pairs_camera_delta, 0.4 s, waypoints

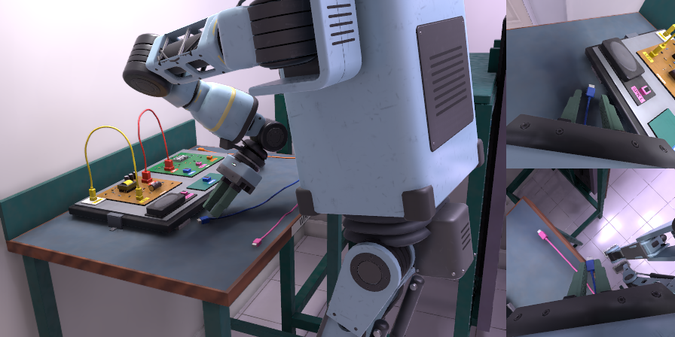R 191 -4 1290, 33 81 49, 55 26 -80, 15. L -90 89 1161, -60 80 -7, -45 -27 85, 34. Base. Camera 1307, -4 -94 -32

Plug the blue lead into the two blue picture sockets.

R: grip=-15 | L: position x=-10 y=+13 z=-1 rotation rx=+0.0 ry=-0.1 rz=-0.1 | base forward=+0 left=+0 turn_left=+0.0
